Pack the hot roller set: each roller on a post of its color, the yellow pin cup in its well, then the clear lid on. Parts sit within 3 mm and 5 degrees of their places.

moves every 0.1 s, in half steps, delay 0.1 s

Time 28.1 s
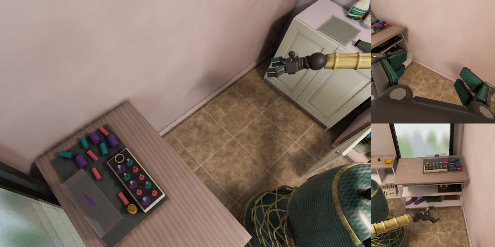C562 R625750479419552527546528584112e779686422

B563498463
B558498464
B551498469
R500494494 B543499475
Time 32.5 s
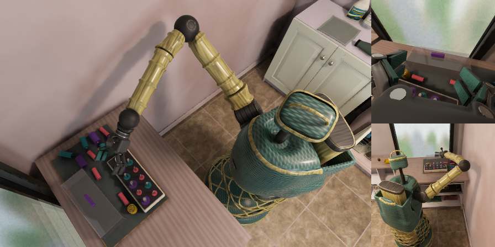C562 R422750326460552424424528559112e504685469

hold
hold
hold
hold
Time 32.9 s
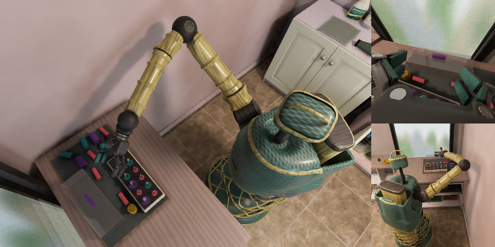C562 R422750326460552424424528558112e503686469

hold
hold
R497502500504498501460 B500500500
R494506500509494502460
R487512502515486505460
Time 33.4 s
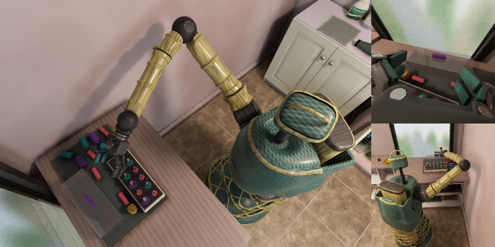C562 R422750325462554425422525558100e501688469

R482518506520480504460
R479520509523476504460
R478520507523474507468
R478520507523472507500
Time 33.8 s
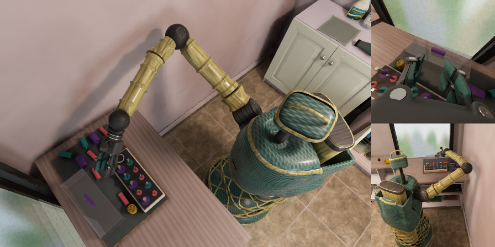C562 R417755327472564429412513546028e492701471

R478520507522470505500
R476522506519468506500
R476522506518468507500
R475522508518468507500
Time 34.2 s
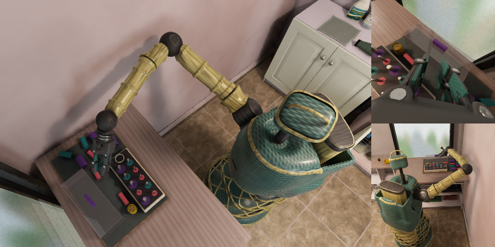C562 R412759329485574434403503526028e485710468

R475520508516468506500
R475522510515468505500
R475522510513466506500
R475520508512466508500
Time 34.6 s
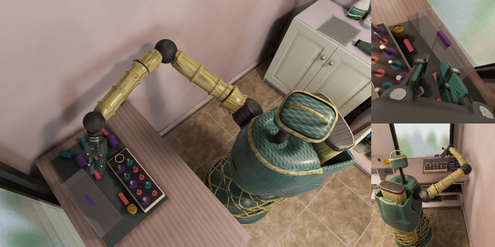C562 R406764331497580440400497500028e479716462

R474522509512466508500
R475522510512464508500
R475522510510464506500
R475520510509466508500
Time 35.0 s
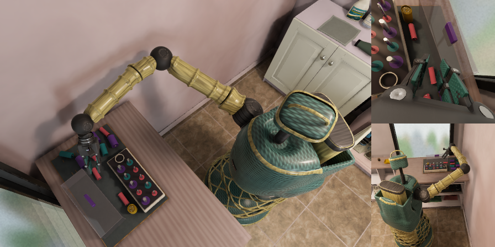C562 R400769334508585448404493473028e474721455

R477524509509466508500
R475532510509466508500
R475544510508466506500
R481550510506472505500
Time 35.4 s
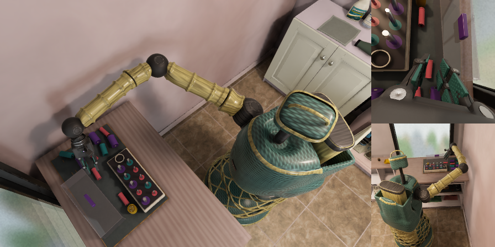C562 R395776336516589456415490448028e469726447

R486550507505480504500
R492538503503488503500
R497526500
R500510500
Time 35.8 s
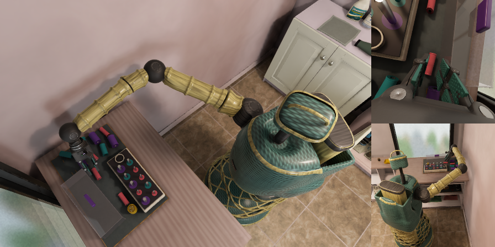C562 R392785337519590460421490440028e467730445

hold
hold
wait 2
R501504498
R501510498e501494498
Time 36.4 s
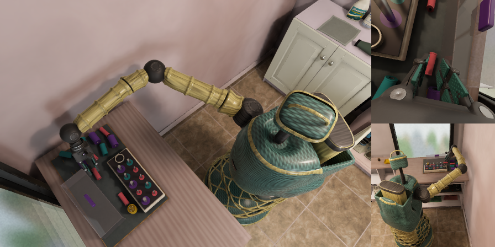C562 R392785337519590460421490440028e467730445

R501518498e498502499
R501522498502500501500e497508500
R502528501e497508500
R500526500
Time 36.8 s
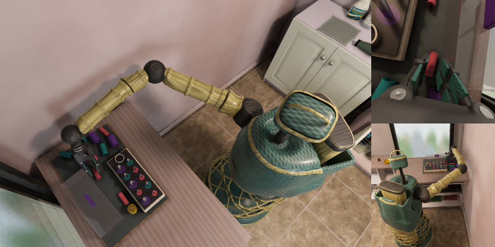C562 R393789337518590461421490440028e467731445

R500518500
R501512498
hold
hold
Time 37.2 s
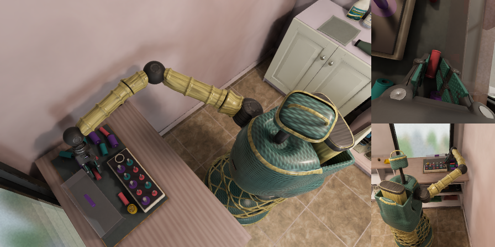C562 R393793337518590461421490440028e466732445

R500498500500500500487
hold
R500500500
hold
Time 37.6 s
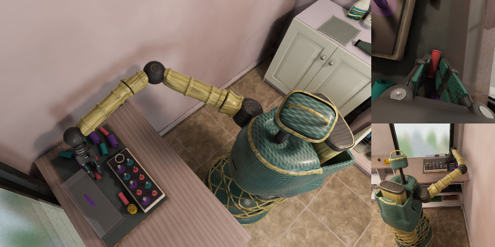C562 R393793337518590461421490440022e466732445

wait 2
R501492498502498501490
R507482498502498504500
R517464496505496510500
R528452495510494516500
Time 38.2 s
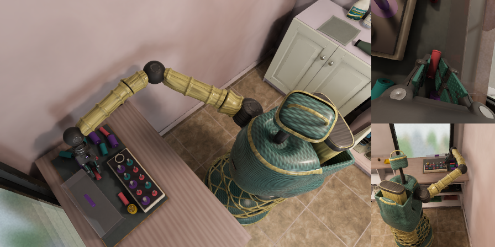C562 R394791337517591462422489439022e467729446

R539440494515490523500
R546434492518488526500
R549432492519488527500
R550432490519486530500
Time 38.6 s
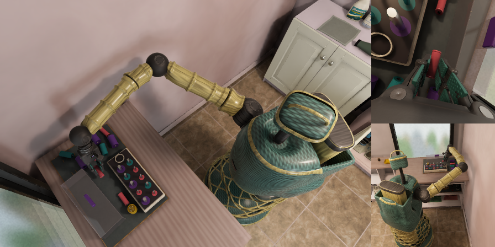C562 R402778336502596473429482432022e473715448

R550434490519486530500
R549440492518488528500
R547452491518488528500
R549464492519488527500
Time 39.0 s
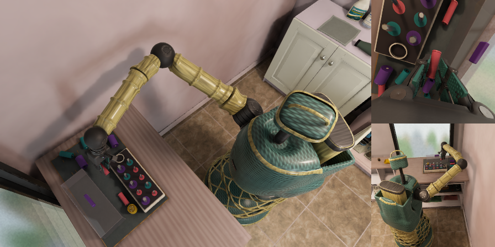C562 R414763334480597486443477421022e480701449

R549478492519488527500
R547490491518488528500
R547496491518486528500
R550498490519486530500
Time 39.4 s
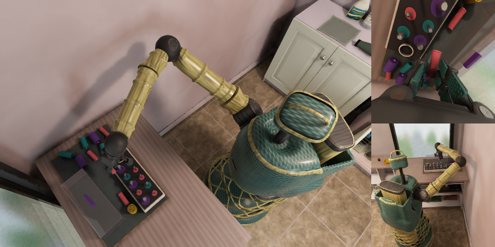C562 R424761333462592495454477414022e486691447

R550498490518488528500
R549498492518488528500
R549498492518488528500
R549498492518488528500
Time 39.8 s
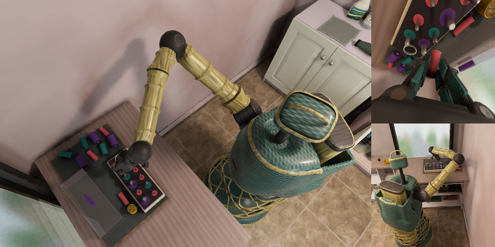C562 R434760331442581502468480407022e492682443

R550498490518488528500
R549496489519488527500
R549498489519488527500
R550498490519488530500
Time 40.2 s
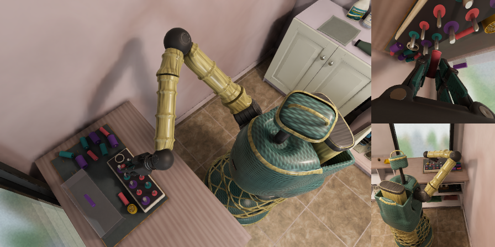C562 R445760329425566506481487403022e497673435

R550498490518488528500e517468449
R547500491516490527500e514472449
R538512493515492523500
R526518494511494518500
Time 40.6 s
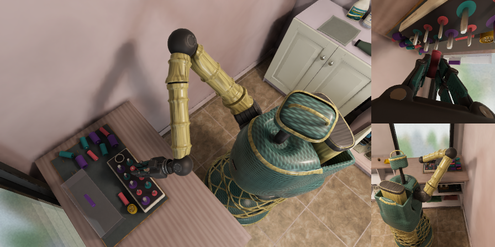C562 R456761328412546506492498400022e501667424

R515518497506496508500
R506516500
R502510501500500500500
hold
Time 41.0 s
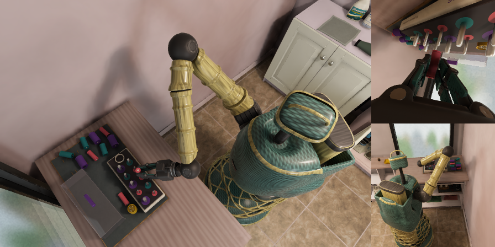C562 R458764327410543505494500400022e500667419

hold
hold
R500504500
R499508502
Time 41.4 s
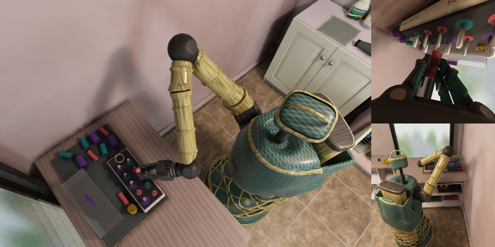C562 R458764327410543505494500400022e500667419

R499512502
R502516501
R503524500
R501530498
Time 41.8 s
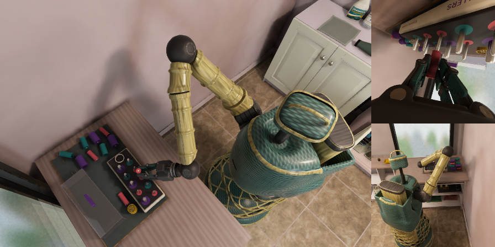C562 R459768328410543505494500400022e498668417

R498536499
R500538500e476522485
R500534500
R500526500
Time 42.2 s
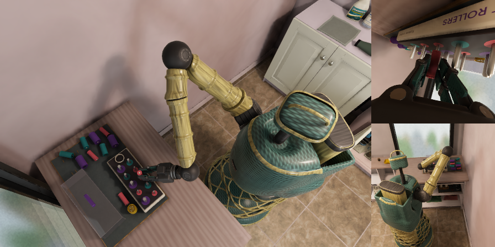C562 R458776328410543506494500400022e494672413

R501516498
R501508498
hold
R500500500
